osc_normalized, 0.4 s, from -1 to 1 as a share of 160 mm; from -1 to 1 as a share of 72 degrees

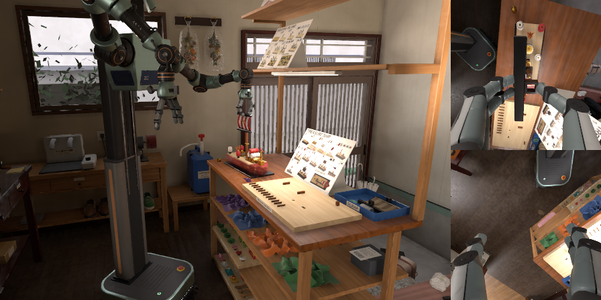R 411 -360 423, 0 0 -100, 0 100 0, 126, tips 0 -75 146, 12 74 147, -12 74 147. L 433 499 357, -2 1 -100, 66 75 0, 33, tips 0 25 145, 12 -25 146, -12 -24 146. Base. Camera 1013 -1340 593, -35 91 -24, 93 36 -1

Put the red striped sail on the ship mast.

[0.000, 0.000, 0.000, 0.000, 0.000, 0.000, -1.00, 0.000, 0.000, 0.000, 0.000, 0.000, 0.000, 0.000, 0.000, 0.000, 0.004, 0.003, -0.022, 0.000, 0.000, 0.000, 0.71, 0.000, 0.000, 0.000, 0.000, 0.000, 0.000, 0.000, 0.000, 0.000, 0.000, 0.000, 0.000]
